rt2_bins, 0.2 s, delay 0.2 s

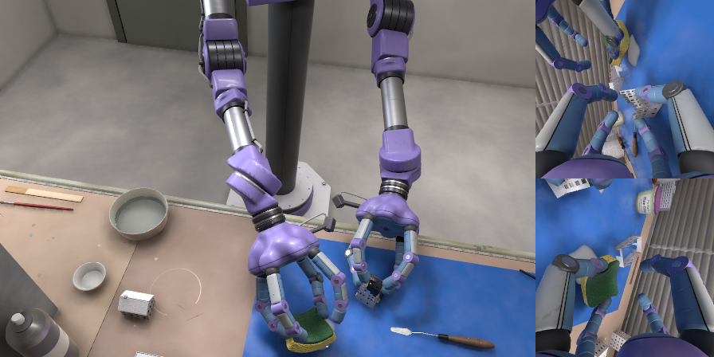R 973 -293 94, 86 15 -48, 46 -63 62, 84, tips 0 -54 179, 50 0 179, 0 49 179, -55 3 179. L 923 -134 64, 78 -54 -33, -59 -45 -67, 49, tips 0 38 178, 31 0 176, 0 -31 175, -36 -3 177. Camera 1225 -462 825, -62 20 -76, 29 96 2

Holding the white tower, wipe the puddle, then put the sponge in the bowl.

0 130 128 123 128 128 128 149 128 128 128 128 128 128 128 128 128 128 128 128 128 128 128 128 128 128 196 128 128 128 128 128 128 128 128 128 128 128 128
